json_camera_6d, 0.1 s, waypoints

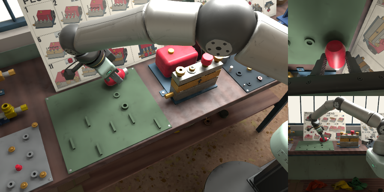R -99 -69 785, 33 33 89, -61 -64 46, 43. Camera 621, 1 -60 -80
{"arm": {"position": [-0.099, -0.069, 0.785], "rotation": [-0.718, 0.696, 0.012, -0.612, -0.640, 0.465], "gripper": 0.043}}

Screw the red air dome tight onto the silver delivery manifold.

{"arm": {"position": [-0.095, -0.077, 0.768], "rotation": [-0.722, 0.692, 0.017, -0.608, -0.645, 0.462], "gripper": 0.034}}
